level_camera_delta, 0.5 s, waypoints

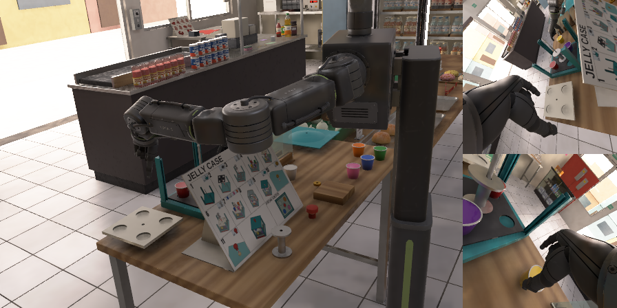R -63 668 1617, -7 99 8, -97 -8 23, 45, tips 13 0 104, 13 79 105, 5 36 62, -9 34 55, -18 33 50. L -255 467 1113, -17 99 -1, 8 0 -100, 43, tips 13 -1 105, 13 -77 106, 5 -37 62, -9 -34 56, -18 -32 50. Base. Camera 763, -3 37 93, 100 8 0

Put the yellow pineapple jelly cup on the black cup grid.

R507502543489566495499t500500500i500500500m500500500r500500500l500500500 L500500500500500500501t500500500i500500500m500501500r500500500l500500500 B500500500
